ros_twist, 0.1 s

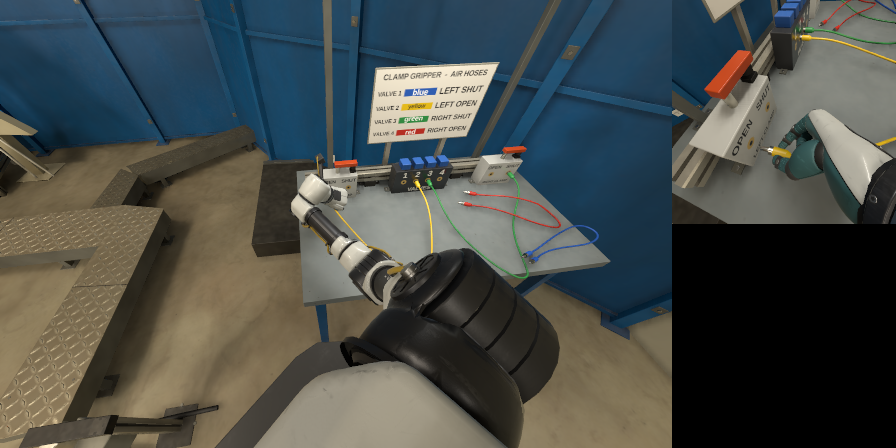R 503 -545 66, 60 -22 -77, -60 -76 -26, 3, tips 16 34 124, 16 60 126, 7 45 62, -10 43 56, -22 42 51. Base. Head -48 49. Camera 44 -64 688, 44 -49 -76, -74 -67 0

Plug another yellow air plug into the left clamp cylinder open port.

twist: {linear: {x: 0.008, y: -0.002, z: -0.001}, angular: {x: 0.05, y: 0.04, z: -0.01}}
gripper: {position: 0.000}
thumb: {thumb_x: 0.005, thumb_y: 0.017, thumb_z: -0.006}
index: {index_x: 0.008, index_y: -0.016, index_z: -0.011}
middle: {middle_x: 0.000, middle_y: 0.000, middle_z: 0.000}
ring: {ring_x: 0.000, ring_y: 0.000, ring_z: 0.000}
little: {little_x: 0.000, little_y: 0.000, little_z: 0.000}
cmd_vel: {linear: {x: 0.000, y: 0.000}, angular: {z: 0.00}}
head: {pan: 0.00, tilt: 0.00}
